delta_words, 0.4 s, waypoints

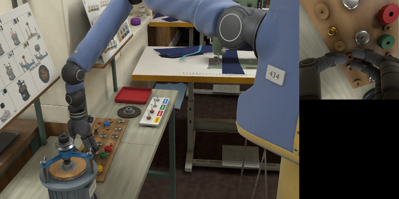R -310 923 1367, 0 99 -11, 83 -7 -55, 8, tips 0 -16 158, 15 15 160, -15 14 161. Base. Camera 936, -2 44 90, 100 4 0

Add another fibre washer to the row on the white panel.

R left 1 up 3 tipaway 0 close 8t500503498i500496498m500497498 B500500500
